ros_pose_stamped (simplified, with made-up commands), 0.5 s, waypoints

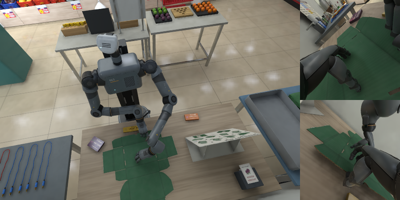R 411 71 814, 15 0 -99, 99 -2 15, 25, tips 18 18 107, 27 76 109, 6 44 75, -13 40 67. L 571 18 796, 3 -4 -100, 2 100 -4, 96, tips 16 12 122, 29 -106 123, 6 -107 124, -18 -107 121. Base. Camera 846 36 1975, -54 12 -83, 26 96 -4
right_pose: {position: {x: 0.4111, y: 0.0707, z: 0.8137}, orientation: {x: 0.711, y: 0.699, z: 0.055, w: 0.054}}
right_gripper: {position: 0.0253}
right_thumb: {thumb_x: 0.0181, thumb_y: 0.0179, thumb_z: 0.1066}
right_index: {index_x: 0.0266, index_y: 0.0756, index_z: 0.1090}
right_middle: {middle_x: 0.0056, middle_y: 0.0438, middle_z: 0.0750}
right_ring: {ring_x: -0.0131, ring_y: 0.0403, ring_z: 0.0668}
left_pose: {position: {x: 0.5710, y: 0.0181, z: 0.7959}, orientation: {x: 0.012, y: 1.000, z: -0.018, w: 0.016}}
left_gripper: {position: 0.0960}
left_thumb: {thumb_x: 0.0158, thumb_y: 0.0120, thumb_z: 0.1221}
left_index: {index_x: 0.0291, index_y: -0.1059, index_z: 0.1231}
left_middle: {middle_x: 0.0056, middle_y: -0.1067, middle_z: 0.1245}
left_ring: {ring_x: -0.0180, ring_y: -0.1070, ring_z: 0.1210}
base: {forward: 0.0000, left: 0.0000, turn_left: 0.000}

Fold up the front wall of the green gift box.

right_pose: {position: {x: 0.4289, y: 0.0679, z: 0.8257}, orientation: {x: 0.710, y: 0.700, z: 0.054, w: 0.058}}
right_gripper: {position: 0.0218}
right_thumb: {thumb_x: 0.0162, thumb_y: 0.0213, thumb_z: 0.1038}
right_index: {index_x: 0.0264, index_y: 0.0760, index_z: 0.1093}
right_middle: {middle_x: 0.0056, middle_y: 0.0438, middle_z: 0.0751}
right_ring: {ring_x: -0.0131, ring_y: 0.0400, ring_z: 0.0671}
left_pose: {position: {x: 0.5686, y: 0.0249, z: 0.7724}, orientation: {x: 0.009, y: 1.000, z: 0.001, w: 0.001}}
left_gripper: {position: 0.0866}
left_thumb: {thumb_x: 0.0218, thumb_y: 0.0030, thumb_z: 0.1241}
left_index: {index_x: 0.0292, index_y: -0.1059, index_z: 0.1231}
left_middle: {middle_x: 0.0056, middle_y: -0.0891, middle_z: 0.1275}
